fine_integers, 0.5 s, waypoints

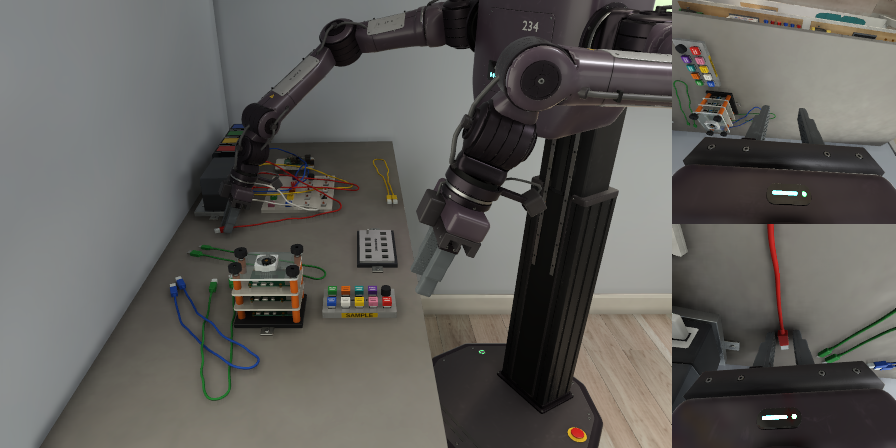R 633 -423 16, 41 -5 -91, 13 99 0, 25. L 556 293 248, 33 -17 -93, 47 88 1, 40. Base. Camera 922 760 640, -40 -79 -47, -88 47 -3
63276,-42294,1617,1769,27145,-351,2470,55593,29314,24839,6726,26799,-1226,4021,0,0,0

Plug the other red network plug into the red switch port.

63318,-42402,1331,1797,27126,-366,50,55513,29385,24867,6722,26797,-1239,4021,-1,5,1
